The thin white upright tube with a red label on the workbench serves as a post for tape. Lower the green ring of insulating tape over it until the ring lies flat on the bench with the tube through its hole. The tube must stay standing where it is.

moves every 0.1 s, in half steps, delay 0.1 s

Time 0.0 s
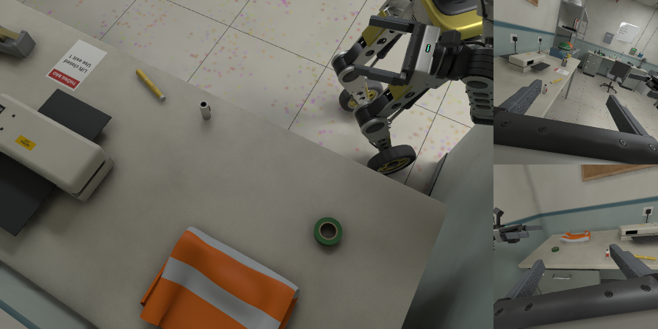C565 R527659459469507405405492530110e541675581 L548659390406507535534493594110e637715386

hold
L499506487501496497500
L497516465502490492500
L494526444504482486500
L491534427504476482500
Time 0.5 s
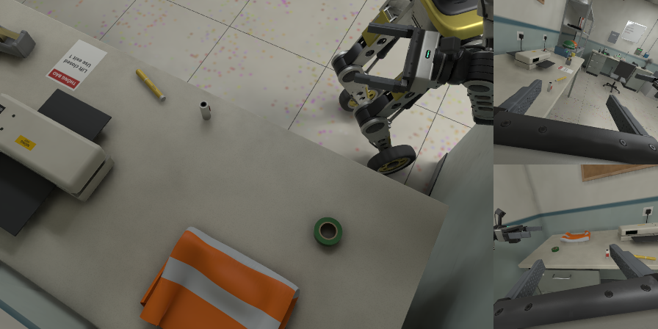C565 R527659459469507405405492530110e541675581 L547662382405512528527490596110e639714386

L491538422503472477500
L493536426503470477500
L494536432503470477500
L494536435505472476500
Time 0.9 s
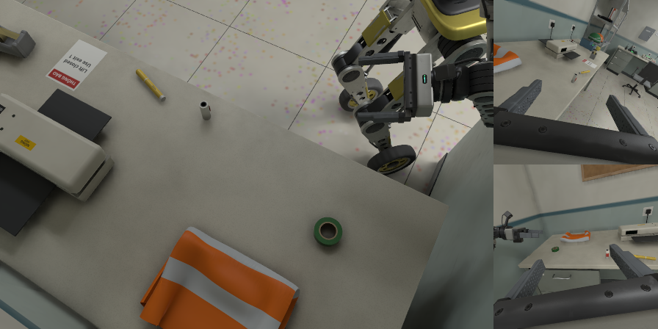C565 R527659459469507405405492530110e541675581 L545671366404528507503485599110e642710381

L495534437505472476500
L495534438503470477500
L495534441503470477500
L495536441504472479500
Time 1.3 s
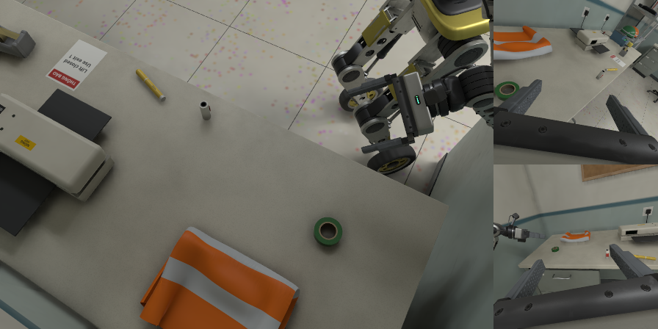C565 R527659459469507405405492531110e541675581 L544678352411544488478483596110e642704376

L496536443504472479500
L497538445505470476500
L495538446505470476500
L493540447503472477500
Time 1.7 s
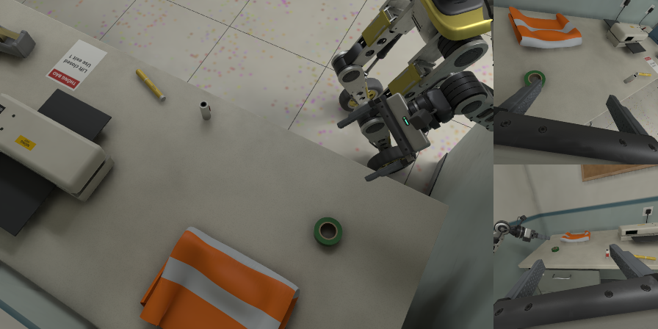C565 R527659459469507405405492531110e541675581 L543687340425559471455485588110e640698370

L493542447503472477500
L492546445503472477500
L490550446504472479500e466476480
L489554447506472478500e456482483
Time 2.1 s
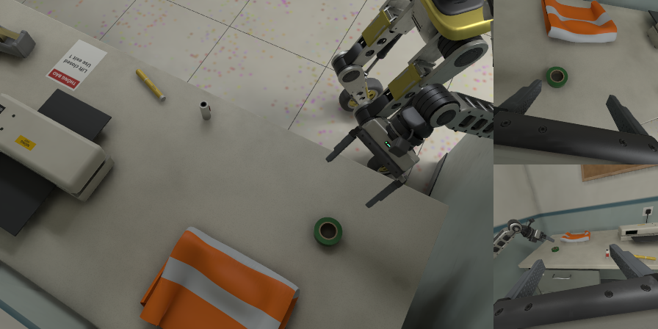C565 R527659459469507405405492531110e541675581 L541697327444572459435492575110e634692364

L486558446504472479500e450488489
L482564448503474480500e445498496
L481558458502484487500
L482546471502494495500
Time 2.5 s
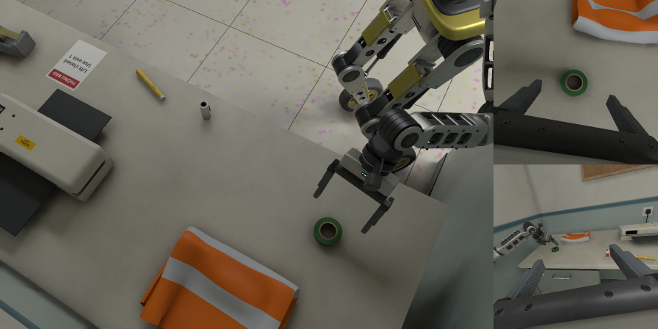C565 R527660459469507405405492531110e541675581 L538711316463580453421500562110e623691363

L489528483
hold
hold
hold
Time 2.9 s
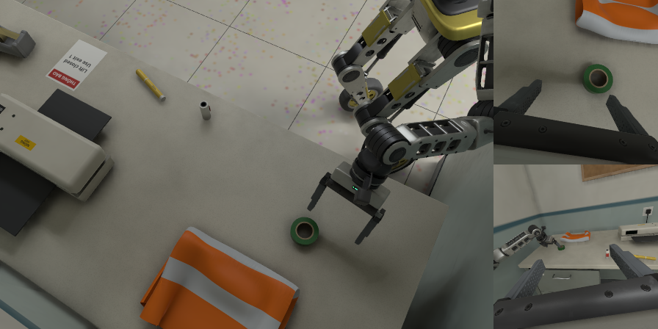C565 R527659459469507405405492530110e541675581 L536714314463580453421500562110e621691363

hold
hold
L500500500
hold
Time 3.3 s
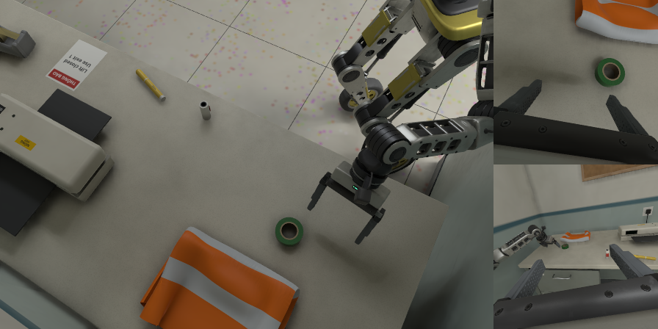C565 R527659459469507405405492530110e541675581 L536714314463580453421500562110e621692363

L486502499
L467506498
L442510495
L423516493e427488509
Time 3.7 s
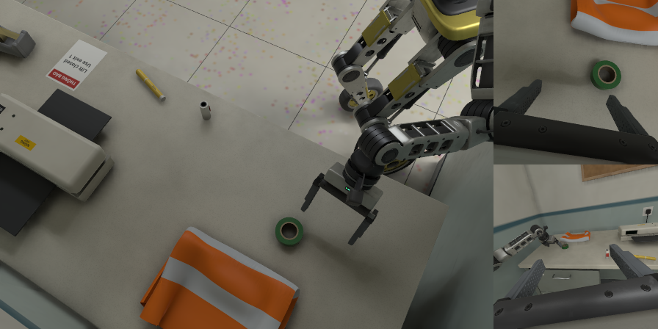C565 R527659459469507405405492531110e541675581 L529716313463580453421500562110e614692364

L417518491e429478508
L426520491e435474506
L448522492e455478505
L469522494e473488506
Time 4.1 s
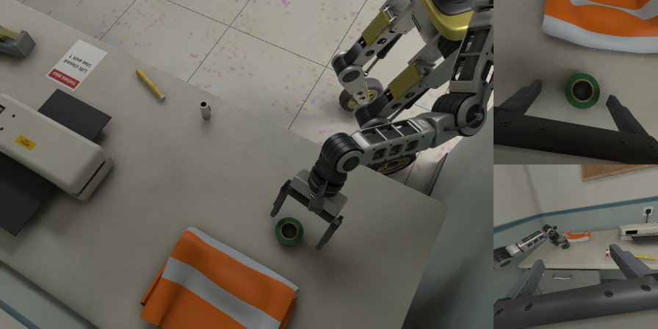C565 R527659459469507405405492531110e541675581 L514720311464580453421500562110e599687366

L485516497e487496505
hold
hold
hold
L500500500498500501460
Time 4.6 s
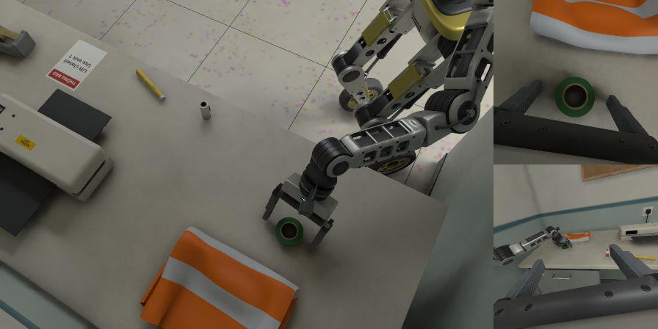C565 R527659459469507405405492530110e541675581 L512722311463580453421500562110e597686366

L500500500498500501460
L500500500500500500460
L499498498500500500460
L500498500500500500490
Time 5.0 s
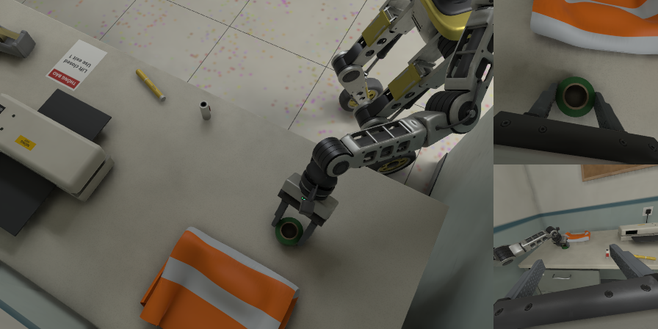C565 R527659459469507405405492530110e541675581 L512722311463580452421500562060e597686366

L500500500500500500490
L500500500500500500490
L500500500
hold
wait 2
